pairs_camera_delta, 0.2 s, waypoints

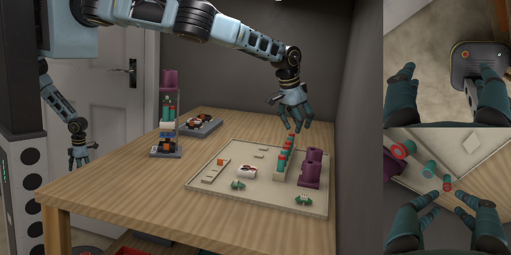R 330 -8 1067, 27 88 39, -39 -27 88, 27, tips 19 -22 131, 19 22 131, -19 22 131, -19 -22 131. L -503 203 1541, -5 96 27, 64 24 -73, 112, tips 19 66 131, 19 -66 131, -19 -66 131, -19 66 131. Base. Camera 1224, 5 -96 -27

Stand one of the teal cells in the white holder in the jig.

R: position x=-1 y=+3 z=+1 grip=-1 index index_x=+0 index_y=+0 index_z=+0 middle middle_x=+0 middle_y=+0 middle_z=+0 ring ring_x=+0 ring_y=+0 ring_z=+0 | L: position x=+0 y=+0 z=+0 rotation rx=+0.0 ry=+0.0 rz=-0.1 ring ring_x=+0 ring_y=+0 ring_z=+0 | base forward=+0 left=+0 turn_left=+0.0
